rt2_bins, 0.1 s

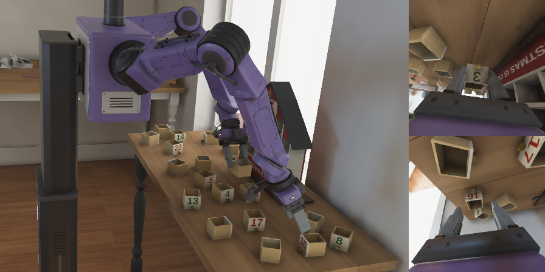R 475 -450 877, 50 -3 -87, 8 100 1, 66. L 497 -5 853, 5 -57 -82, 100 8 1, 49. Base. Camera -223 -1455 1505, 35 88 -33, 93 -34 9

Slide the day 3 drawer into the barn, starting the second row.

0 129 127 127 129 127 129 76 128 131 135 128 128 142 149 128 128 128
